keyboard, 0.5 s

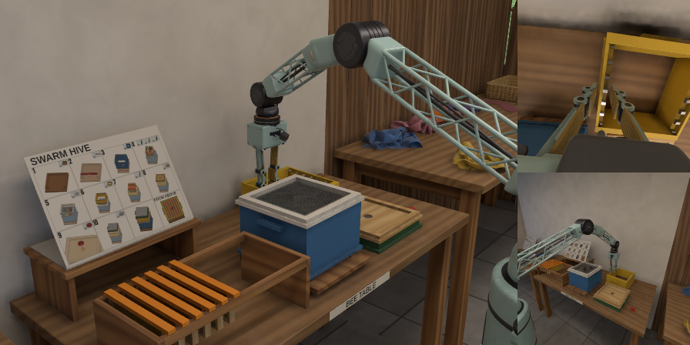R 24 758 1965, 0 100 0, 72 0 69, 34. Base. Camera 874, 0 34 94, 100 1 0

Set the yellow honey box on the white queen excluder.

> f67 s1
